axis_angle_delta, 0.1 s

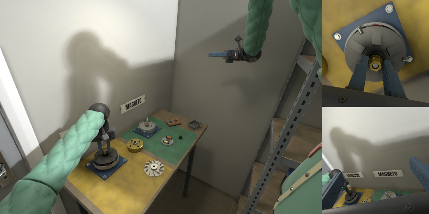R 663 -411 517, 80 59 -7, 58 -80 -14, 110. L 819 206 92, 0 0 -100, 47 88 0, 25. Base. Camera 232 433 624, 62 -64 -44, -70 -71 4

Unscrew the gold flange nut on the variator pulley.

right position: 0.0 0.0 0.0
left position: 0.0 0.0 0.0; rotation: 0.00 0.00 -1.00 28.9
base: 0.0 0.0 0.0
